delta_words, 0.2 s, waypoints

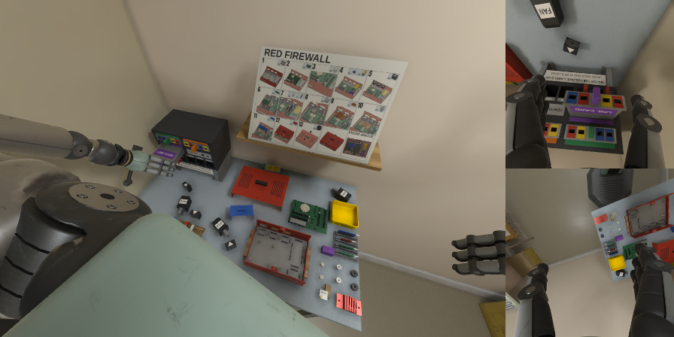R 411 324 46, 0 100 0, -83 0 56, 126, tips 0 -75 145, 23 74 147, 0 74 147, -23 74 147. L -407 588 514, 21 84 50, -94 3 33, 126, tips 0 75 145, 23 -74 146, 0 -74 147, -23 -74 147. Base. Camera 1654, 0 76 65, 100 0 0

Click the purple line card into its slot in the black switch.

R away 1 tipaway 0 L right 29 down 4 near 19 tipnear 1 cw 4 tipleft 1t500500500i500501500m500501500r500500500 B500500500
